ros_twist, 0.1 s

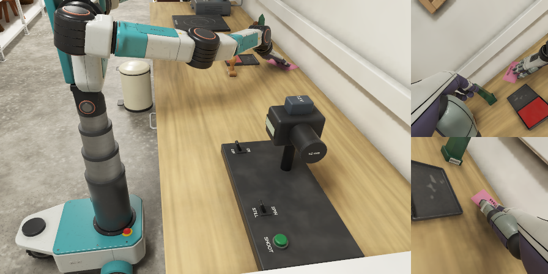R 699 134 865, 2 1 -100, 82 57 2, 27, tips 55 104 74, 27 140 92, 5 151 95, -18 141 93, -40 120 81. L 534 324 1154, 0 0 -100, -100 0 0, 93, tips 15 10 122, 21 -103 119, 4 -105 123, -13 -106 119, -28 -102 98. Camera 237 -1065 1431, 14 80 -58, 99 -16 2

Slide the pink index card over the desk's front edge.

right_twist: {linear: {x: -0.008, y: -0.086, z: -0.011}, angular: {x: 0.00, y: 0.00, z: 0.00}}
right_gripper: {position: 0.025}
right_thumb: {thumb_x: 0.000, thumb_y: 0.000, thumb_z: 0.000}
right_index: {index_x: 0.000, index_y: 0.000, index_z: 0.000}
right_middle: {middle_x: 0.002, middle_y: -0.009, middle_z: 0.001}
right_ring: {ring_x: 0.000, ring_y: 0.000, ring_z: 0.000}
right_little: {little_x: 0.000, little_y: 0.000, little_z: 0.000}
left_twist: {linear: {x: 0.000, y: 0.000, z: 0.000}, angular: {x: 0.00, y: 0.00, z: 0.00}}
left_gripper: {position: 0.093}
left_thumb: {thumb_x: 0.000, thumb_y: 0.000, thumb_z: 0.000}
left_index: {index_x: 0.000, index_y: 0.000, index_z: 0.000}
left_middle: {middle_x: 0.000, middle_y: 0.000, middle_z: 0.000}
left_ring: {ring_x: 0.000, ring_y: 0.000, ring_z: 0.000}
left_little: {little_x: 0.000, little_y: 0.000, little_z: 0.000}
